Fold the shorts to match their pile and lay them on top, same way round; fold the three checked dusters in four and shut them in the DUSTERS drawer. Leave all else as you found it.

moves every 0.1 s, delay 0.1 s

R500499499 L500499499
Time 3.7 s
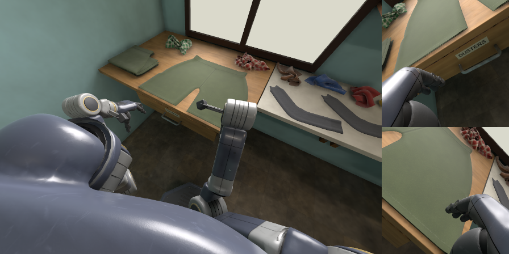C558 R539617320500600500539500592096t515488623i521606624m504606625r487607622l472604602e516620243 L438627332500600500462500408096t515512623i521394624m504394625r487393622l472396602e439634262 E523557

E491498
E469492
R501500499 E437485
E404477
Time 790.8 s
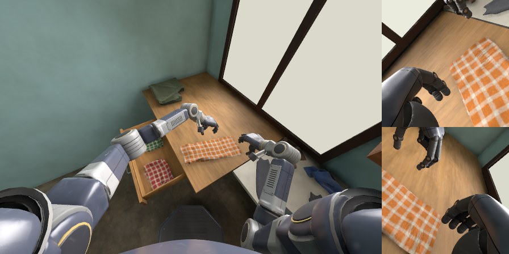C552 R574658331496599513466487593061t515509624i521585625m504584625r488584622l473587609e557639237 L529665360501600500404501473061t515491624i523414625m506415625r490460566l478461560e448604302 E500552

R490495499499484499500l500501500 L499501499
R490496499498484499500 L499501499
R490496498498484499500l500501500e521498509
R490496498499484500500 L500501499
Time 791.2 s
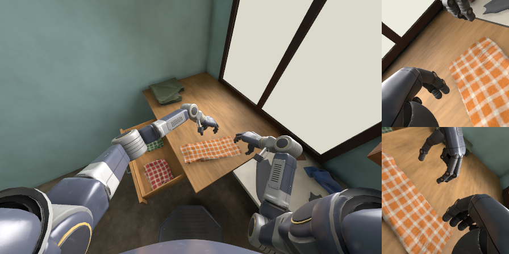C552 R570657331495599509443490582066t515506624i521587625m504587625r488588622l473589609e564638241 L529666360501600500404501473066t515494624i523413625m506413625r490460566l478461560e449604302 E500552

R490496498499484500500
R489496498499483499500 L499501498
R490496498499483499500
R489497499499484500500 L499501499
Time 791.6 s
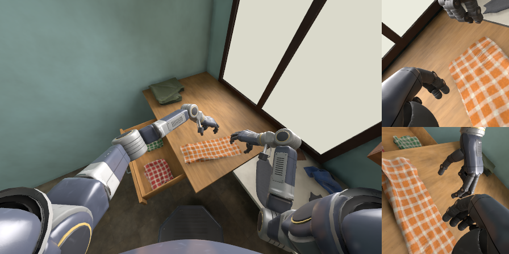C552 R566655330494600506424492565066t515506624i521587625m504587625r488588622l473590609e572637245 L530666360501600500404501473066t515494624i523413625m506413625r490460566l478461560e449604301 E500552

R487502500499484499500 L499502499
R484508500499484499500 L500503497500499499500
R483510500500484499500 L500503496
R482511499500484499500 L499503496
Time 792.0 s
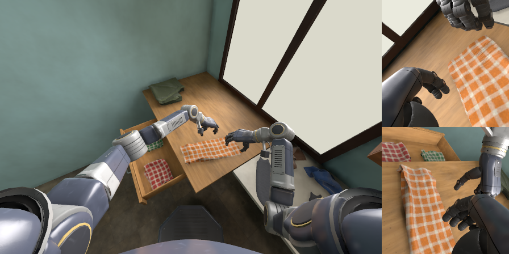C552 R560656330494600503410494544066t515506624i521587625m504587625r488588622l473590609e577635250 L530667360502600500404502473066t515494624i523413625m506413625r490460566l478461560e449605301 E500552

R482512500500484499500 L499503496
R483512500500484499500 L500504497500499501500
R483512500500484499500 L500504497
R483512500500484498500 L500503496
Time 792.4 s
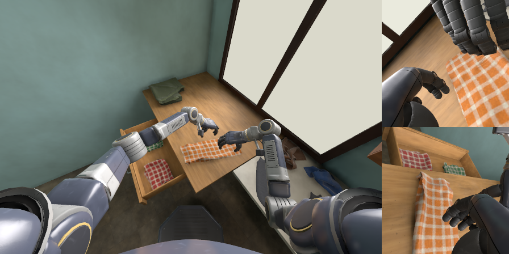C552 R553662330495600502402495520066t515506624i521587625m504587625r488588622l473590609e580633255 L530669359502600500404502472066t515494624i523413625m506413625r490460566l478461560e449606300 E500552

R482512500500484498500 L500503496
R482512500500484499500 L499503497
R483511500500484499500 L499503497500499500500
R483511500500484499500 L500504496
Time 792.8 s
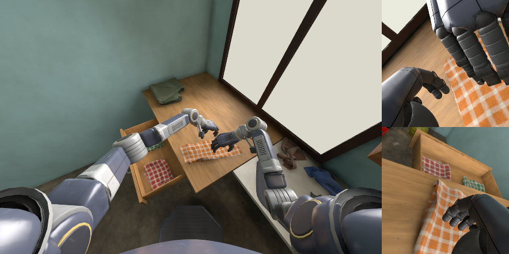C552 R545668331498600500400498495066t515506624i521587625m504587625r488588622l473590609e581631262 L530671358501600500404501472066t515494624i523413625m506413625r490460566l478461560e449607300 E500552

R484512500500485499500 L500505496
R487513501501488499500 L500507496
R492515501501494500500 L500511497
R497516501500498500500e501497505 L500514497
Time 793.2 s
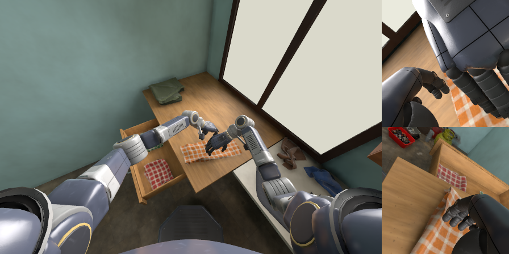C552 R538674331499600500404499472066t515506624i521587625m504587625r488588622l473590609e581628269 L530674357501600500404501471066t515494624i523413625m506413625r490460566l478461560e449608299 E500552

R499516501 L500516496
R500515502 L500516496
R499513501 L500513497
R499509500 L500508498
